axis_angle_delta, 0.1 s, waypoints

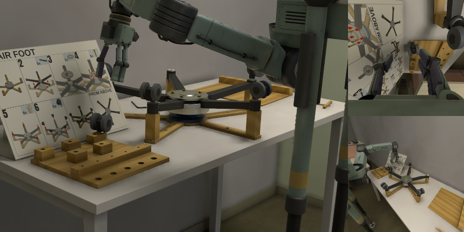R 702 207 192, 1 27 -96, -100 -1 -1, 64. Base. Camera -487 1323 513, 62 -74 -26, -76 -65 3

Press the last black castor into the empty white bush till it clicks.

position: -3.0 4.4 -4.2; rotation: -0.08 0.02 1.00 15.0
base: 0.0 0.0 0.0
